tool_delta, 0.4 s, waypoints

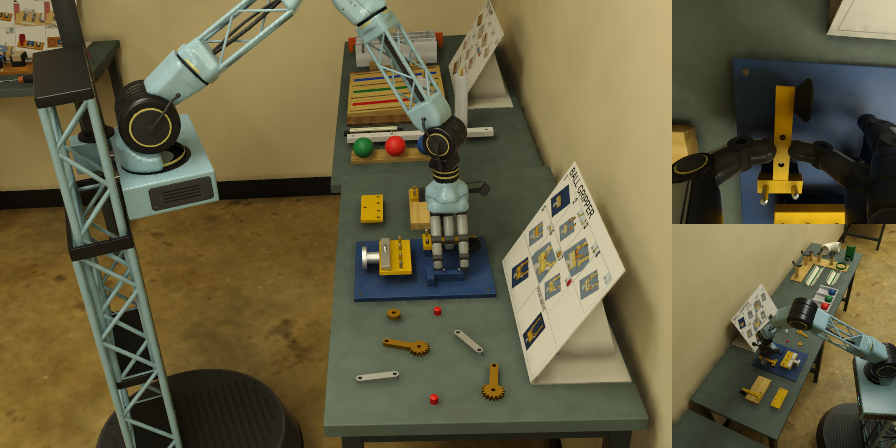R 192 1077 1651, 2 100 -4, -4 -3 -100, 11, tips 0 -21 156, 30 96 176, 0 14 159, -30 96 176. Camera 1113, -4 52 85, 100 7 0

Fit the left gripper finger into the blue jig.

R500501489500500500503t500498500i500500500m500501500r500500500
